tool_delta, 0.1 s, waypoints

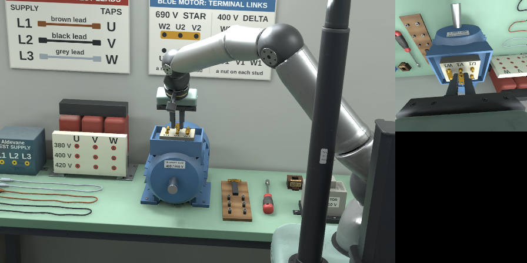R -40 547 1598, 2 90 43, -100 0 5, 13. Camera 800, 1 34 94, 100 -4 0

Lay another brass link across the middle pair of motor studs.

R503500507499500499487
